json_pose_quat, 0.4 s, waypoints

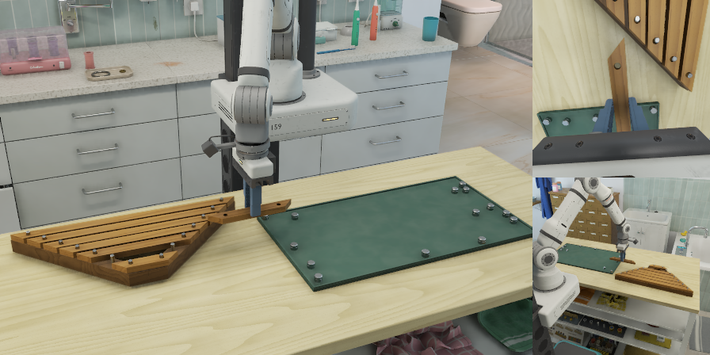R 518 -234 87, -1 0 -100, -100 -1 1, 23. Base. Camera 1626 -635 746, -83 32 -45, 36 93 1
{"arm": {"position": [0.518, -0.234, 0.087], "rotation": [0.001, 0.712, -0.702, -0.004], "gripper": 0.023}, "base": [0.000, 0.000, 0.000]}

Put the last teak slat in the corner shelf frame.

{"arm": {"position": [0.535, -0.393, 0.094], "rotation": [-0.001, 0.709, -0.705, 0.000], "gripper": 0.000}}
